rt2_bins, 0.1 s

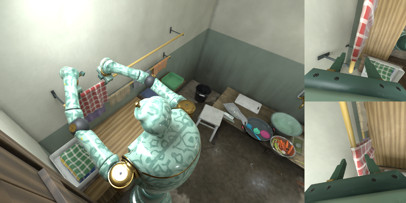R 612 -102 1498, 51 0 -86, -86 0 -51, 56. L 623 103 1502, 29 0 -96, -96 -1 -29, 58. Base. Camera -186 322 2275, 41 -50 -76, -75 -66 4

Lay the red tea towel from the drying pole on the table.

0 131 129 122 129 119 128 112 130 128 122 128 131 128 114 128 128 128
